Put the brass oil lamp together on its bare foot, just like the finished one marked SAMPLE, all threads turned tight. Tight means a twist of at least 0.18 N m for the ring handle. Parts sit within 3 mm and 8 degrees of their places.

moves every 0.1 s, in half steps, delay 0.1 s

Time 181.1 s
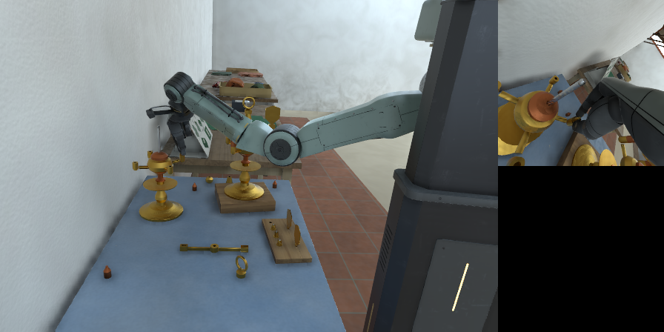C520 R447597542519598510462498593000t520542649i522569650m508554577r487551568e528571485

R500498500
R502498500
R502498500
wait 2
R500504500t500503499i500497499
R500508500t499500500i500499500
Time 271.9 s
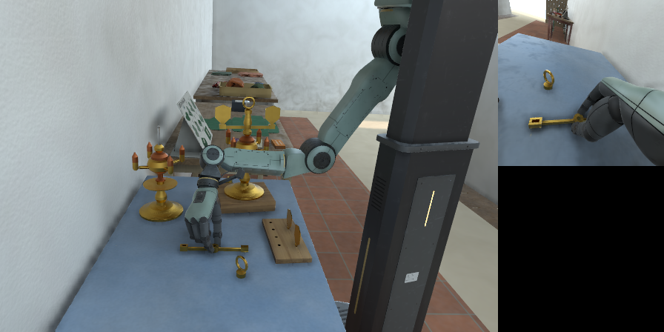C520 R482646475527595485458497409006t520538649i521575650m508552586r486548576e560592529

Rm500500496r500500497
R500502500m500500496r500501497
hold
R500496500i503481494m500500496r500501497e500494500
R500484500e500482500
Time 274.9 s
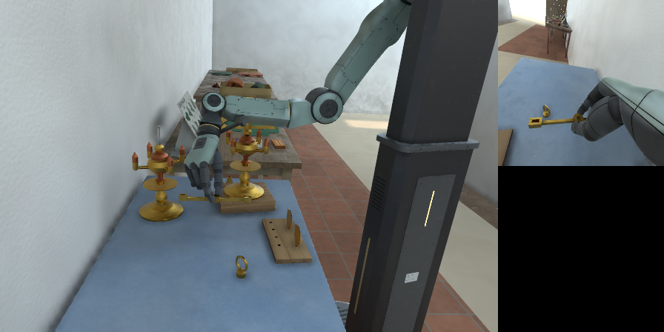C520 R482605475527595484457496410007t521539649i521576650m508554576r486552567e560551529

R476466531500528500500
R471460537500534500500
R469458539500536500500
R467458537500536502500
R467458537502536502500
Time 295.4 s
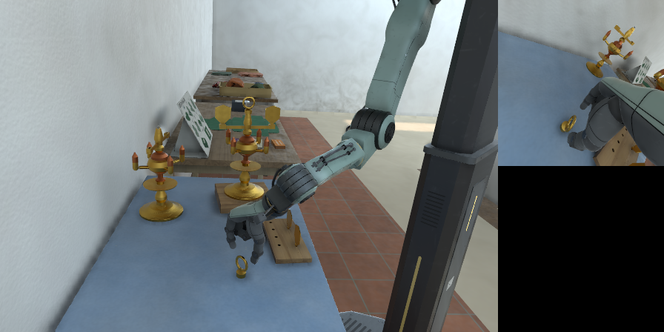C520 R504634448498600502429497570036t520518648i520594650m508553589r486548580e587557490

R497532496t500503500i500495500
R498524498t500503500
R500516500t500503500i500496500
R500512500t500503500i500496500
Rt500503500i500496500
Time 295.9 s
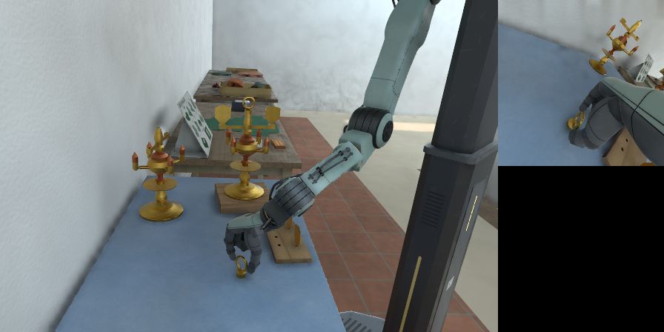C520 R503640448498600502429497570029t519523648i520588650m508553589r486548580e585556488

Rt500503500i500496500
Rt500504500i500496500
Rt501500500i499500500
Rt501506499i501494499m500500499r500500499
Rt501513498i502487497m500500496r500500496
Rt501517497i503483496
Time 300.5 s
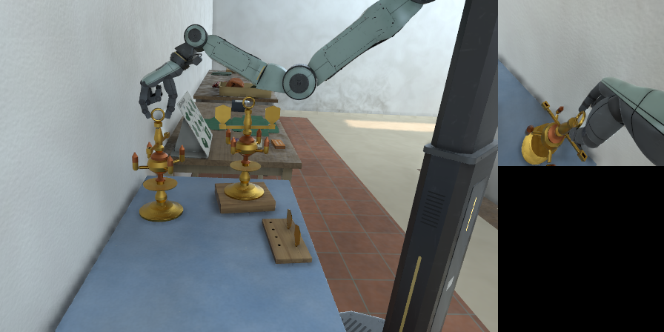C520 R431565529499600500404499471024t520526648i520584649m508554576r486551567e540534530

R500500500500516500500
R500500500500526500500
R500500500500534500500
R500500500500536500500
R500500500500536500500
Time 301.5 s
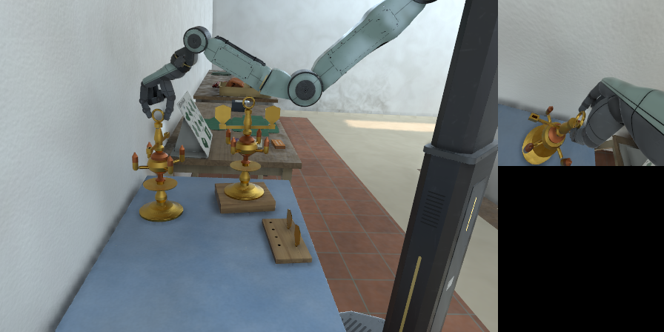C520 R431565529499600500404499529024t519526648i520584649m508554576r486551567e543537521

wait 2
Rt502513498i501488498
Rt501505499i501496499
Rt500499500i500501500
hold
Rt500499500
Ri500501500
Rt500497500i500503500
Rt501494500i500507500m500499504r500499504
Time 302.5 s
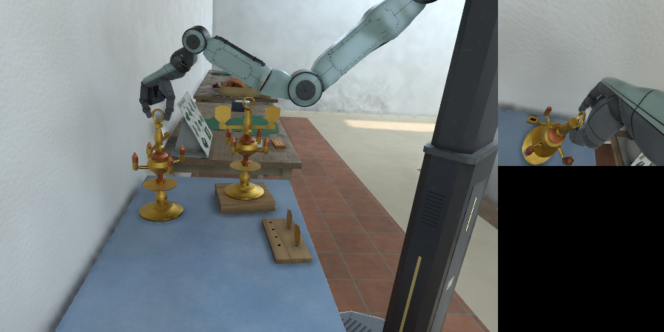C520 R431565529499600500405499531028t519523649i520587650m508554576r486551567e542537521

Rm500499508r500498507
Rt501497500m500498509r500497508
Ri499501500m500500507r500499507
Ri499501500m500500505r500500505
R502500498500500502500m500501504r500500504
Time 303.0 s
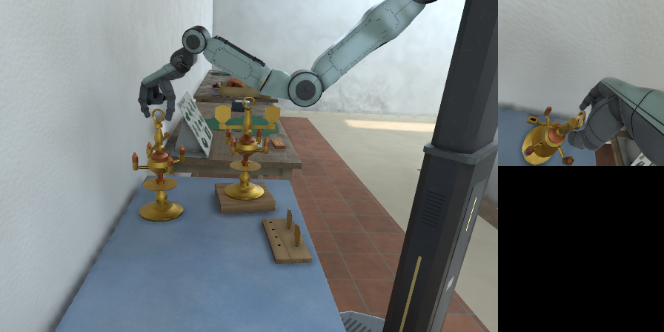C520 R431565529499600500405499531035t519518649i520593650m508552586r486548577e542537521

R503500485505496513500
R507500472509492523500
R521498473506488521500
R531498483503486514500
R522500508501488506500
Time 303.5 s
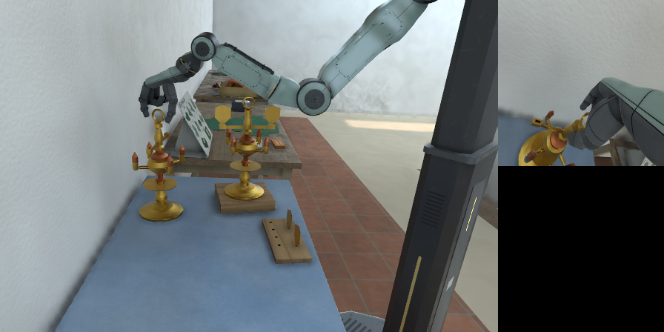C520 R433564524485599504404484524036t520518649i519594650m508553589r486548580e553546519

R508500531500488502500
R506500542498488500500
R516502540498488500500
R531500531500490500500
R540500516500490498500
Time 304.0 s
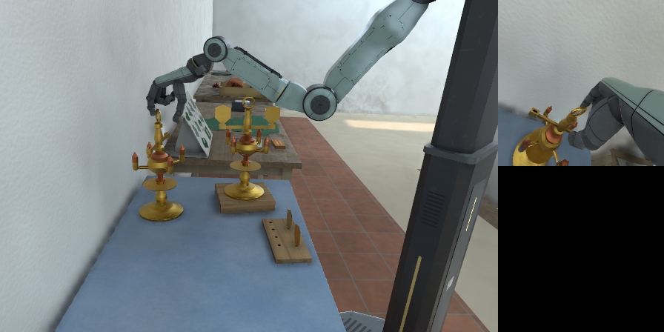C520 R437565532482598502402482513037t520518649i520595650m508553589r486548580e557548524

R540500498500488498500
R533500483500488500500i500496500
R519500472500490500500
R505502464500488498500i501495501
R487500466500488498500
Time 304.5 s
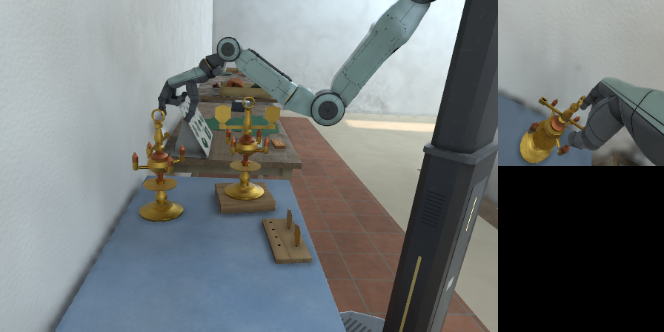C520 R445565529482598501402482503036t520518649i519594650m508553589r486548580e562551524

R470500473500488500500
R462500491500488500500i501501500
R459502508498488500500i501503500
R465500528498488500500i500504500
R477498537500488500500i499505500
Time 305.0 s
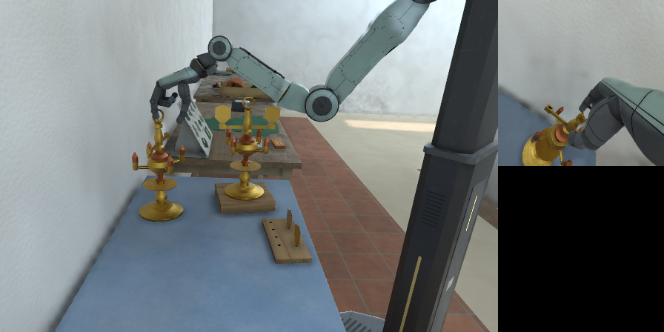C520 R437565526483598498402483491034t520518649i521589650m508553589r486548580e554546526

R495500544500488500500i499505500
R511500545500490500500i499505500
R528500535500490500500
R537500523500488500500i499500499
R540502504500488500500
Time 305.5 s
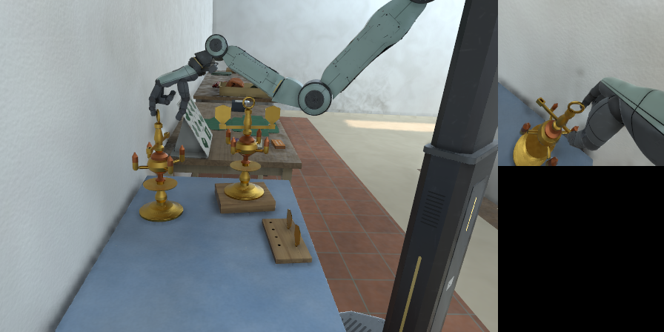C520 R439565536483599497404483480038t520518649i520598650m508553589r486548580e555546531

R534500487500490500500i499496499
R523500473500490500500i500495500
R509500464500488500500i501494500
R491500463500486498500
R473502469500486498500i501498500
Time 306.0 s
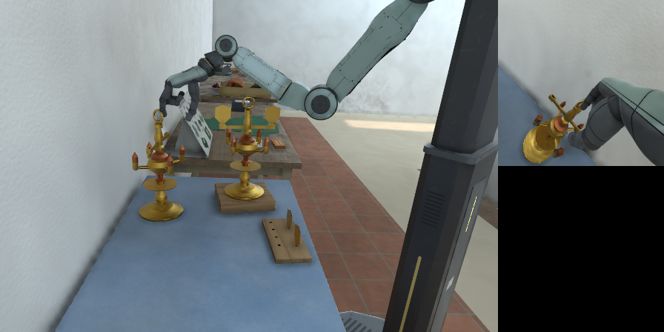C520 R445565531483598495406482470035t520518649i519592649m508553589r486548580e557548530

R461502488500488500500i501501501
R458502504500488500500
R464498522498488500500i500504501
R472498534498490500500i499504500
R488500543500490500500i499505500
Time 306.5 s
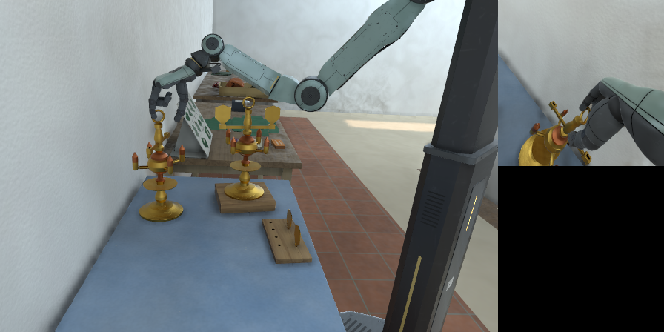C520 R435565530485599492411483459034t520518649i521591650m508553589r486548580e548540534

R505500544500490502500
R522500536500490502500i499502500
R533500524500488500500i499499500
R538500507500488500500i499497500
R535500493500490500500i500495500
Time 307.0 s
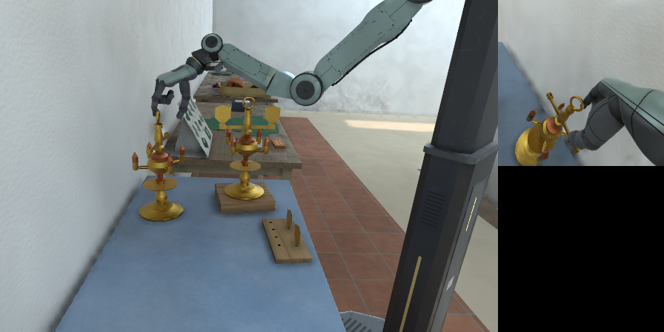C520 R439565539485598491416482449038t520518649i519599650m508553589r486548580e550540539

R526500476500488498500i501494500
R513502465500486498500i501495500
R494502462500488498500i501497500
R477500468500488500500
R463500481500488500500i501501500
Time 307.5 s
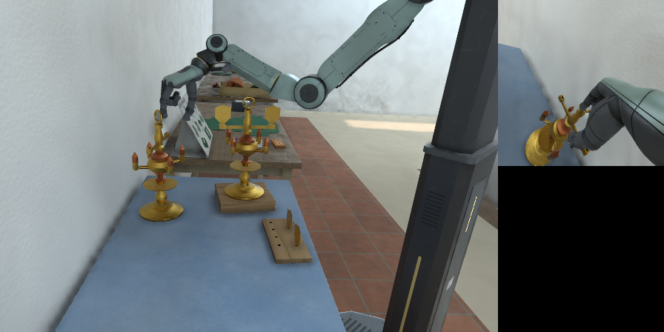C520 R443565532486598490421483441034t520518649i519590650m508553589r486548580e549540537

R456500497500488500500i500503500
R458500515500488500500i500505500
R467500529500488500500i499505500
R484498540500490500500i499505500
R498498543500490502500
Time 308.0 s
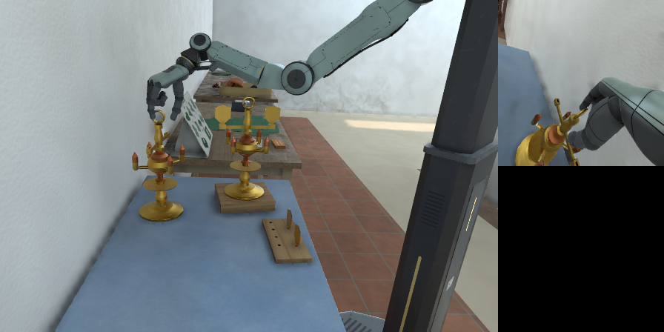C520 R433565534488599488429483431036t520518649i520594650m508553589r486548580e538528542

R516500540500490502500
R528500529500490500500i499498500
R535500511500488500500i500496500
R536500495500488500500i500495500
R528502478500488498500i501494500
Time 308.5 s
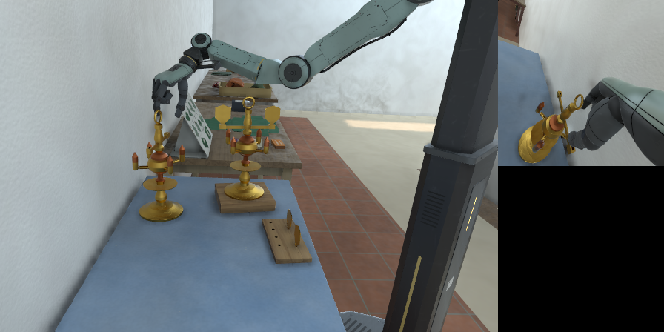C520 R438565541488598487437482424038t520518649i518597650m508553589r486548580e540530545

R518502466500488498500
R498502460500488498500i501499500
R480500463500488500500
R465500477500488500500
R457500490500488500500i500504500
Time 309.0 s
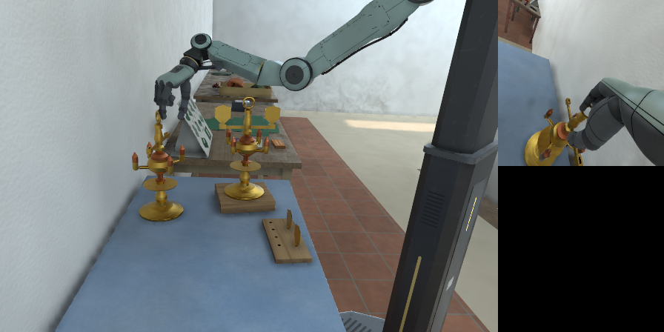C520 R439566533490598486445483418034t520518649i520589650m508553589r486548580e536526543

R462498504500488500500
R473498507502488500500i499505500
R485498499507492496500
R491498485513494495500
R494498479517494493500
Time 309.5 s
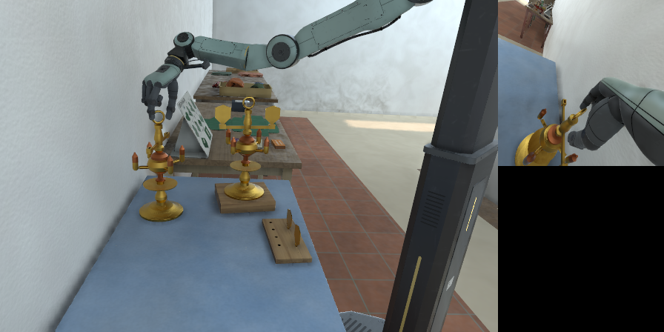C520 R432566532494599488454487412036t520518649i519595650m508553589r486548580e526511543

R494498479515496493500i500499500
R495498487509498496500
hold
hold
hold
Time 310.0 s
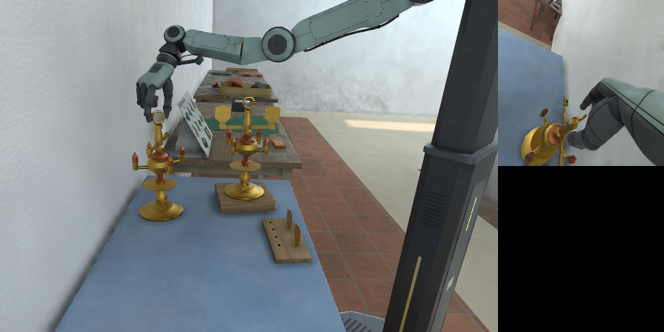C520 R431566529499600497456497410036t520518649i519594650m508553589r486548580e524508540

hold
Rt500503500i500497500
Rt500507500i500493500
Rt499510500i500490500
Rt500511500i501489500
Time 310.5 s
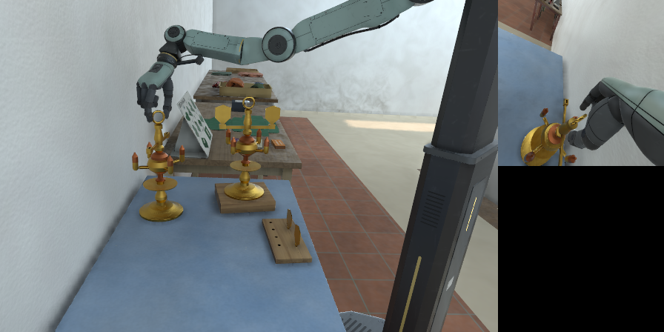C520 R431566529499600497456497410030t520522649i519590650m508553589r486548580e524508540

Rt500510500i501489500
Rt500510500i501490500
Rt500502499i500497499
Rt501509497i501490497m500500497r500501497
Rt502516495i502485495m500500496r500500496
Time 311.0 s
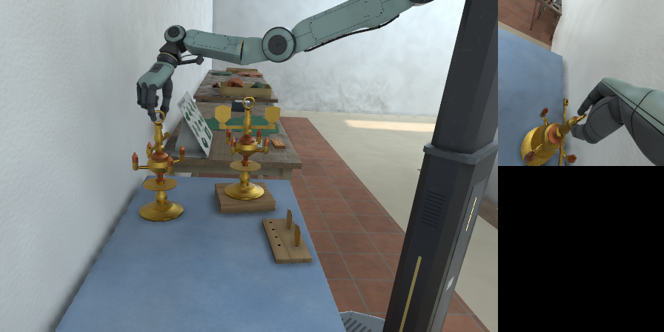C520 R431566529499600497456497410012t519534648i521577649m508553589r486548580e524508540

R500500500t502511497i502490497
Rt501506499i500497500m500500496r500500497
Rt501503500i500500501m500500496r500500497
R502500498500502500500t501504500i500499501r500500497
R502500500500506500500i500497500m500500496r500501497
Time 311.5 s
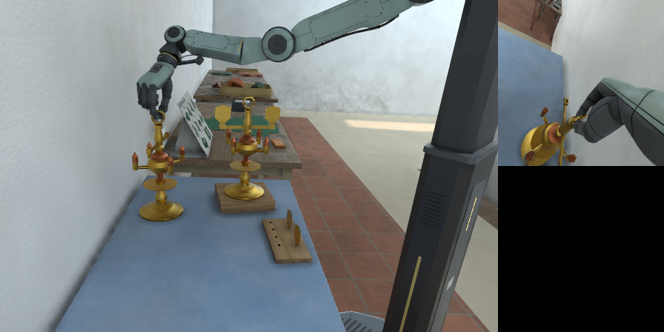C520 R431566529498600497456496410000t519544646i523565647m508553583r486549574e524508540

R502500500500510500500i500499500r500501497
R502500498500516500500t501491503i498511503m500499508r500500507
R500500498500520500500t501489504i498513504r500499507
R502500498500514500500t501489503i498512503r500500507
R502500500t501493502i499503501r500500503
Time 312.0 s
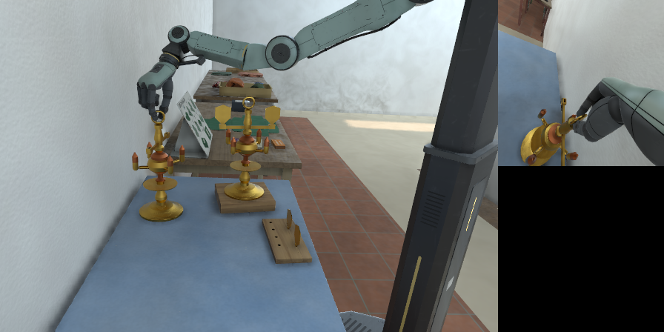C520 R431566529498600497445496416007t519537649i521575650m508552588r486548578e528516539

Ri500499500r500500501
Rt501499500
R500500500500510500500t500504499
R500500502500522500500t500505499
R500500500500530500500t500504499
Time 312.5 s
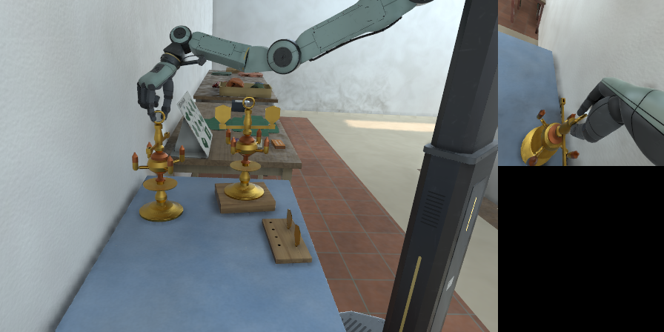C520 R431566529498600497440496420011t519534650i521575651m508552589r486549580e530519538

R500500500500536500500t501504499
R500500500500538500500t501504499i500499499
R500500500500536500500
R500500500500536500500t501503499
R500500500502538500500t501503499
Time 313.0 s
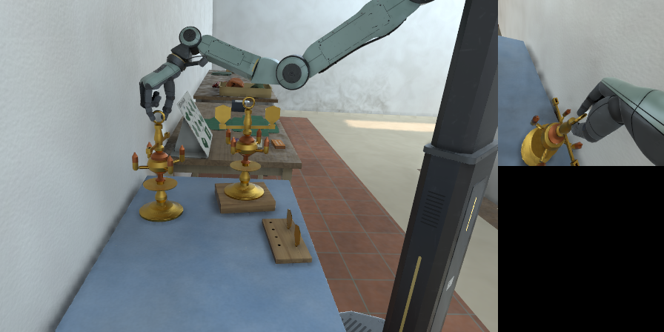C520 R431566530497600497417496445008t519537649i521575650m508552589r486549580e537530534

R500500498502538502500
R500500498500536502500
R500500500500536500500
R500500500500536500500
R500500498502538500500t502502500
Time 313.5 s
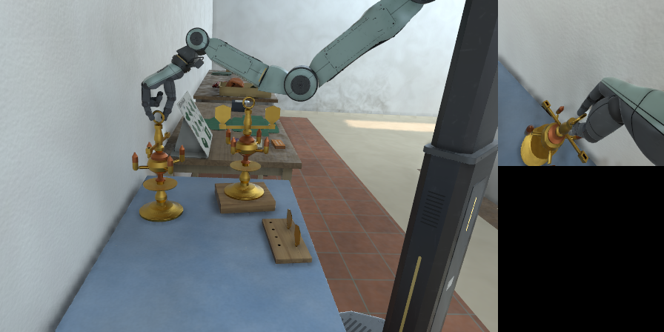C520 R431566530497600499403496477007t518538648i521575650m508552589r486549580e542536529

R500500498502538500500
R500500498500536500500
R500500498500536500500t503502500
R500500498502538500500
R500500498502538500500t504503499
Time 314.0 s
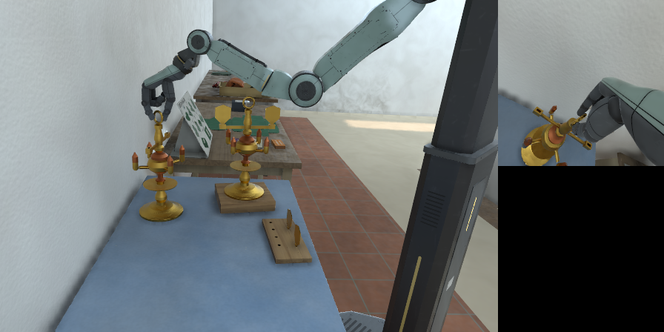C520 R431566529496600500401496513007t518537649i521575650m508552589r486549580e544538523

R500500498502538500500
R498500498502536500500t505503499
R498500498500536500500t505503500
R498500498500538500500t506503500i499500500
R497500496502538500500
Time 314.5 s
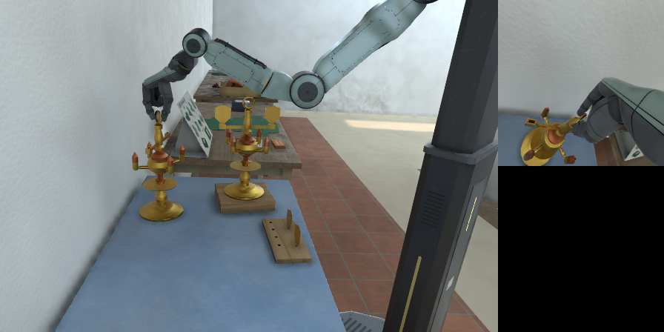C520 R431566530496600501412496546008t518537648i521575650m508552589r486549580e543537518

R497500496502538498500
R497500496500538498500t507504500
R497500496500538500500
R498500498502538500500t508504500
R496500499502538498500
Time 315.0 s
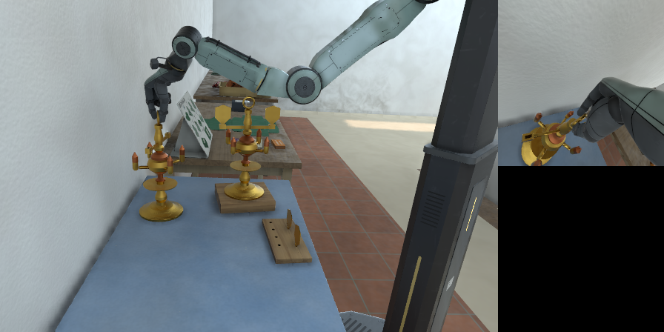C520 R431566530497600502434496575008t517537649i521575650m508552589r486549580e538532513

R496502499500538498500t509505499
R495500497500538500500i499500501
R495500497502538500500t510505499
R494500499502538498500
R494500501500536498500
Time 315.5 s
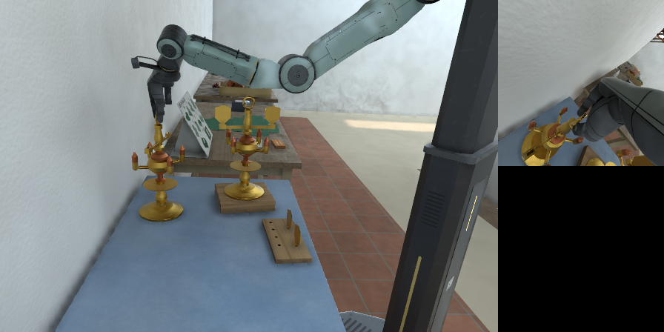C520 R431566529498600504464496593007t517537649i521575651m508552589r486549580e530522509

R496502499500532500500t511505499
R496500499500522500500i500499499
Rt512506499
hold
Rt513506498
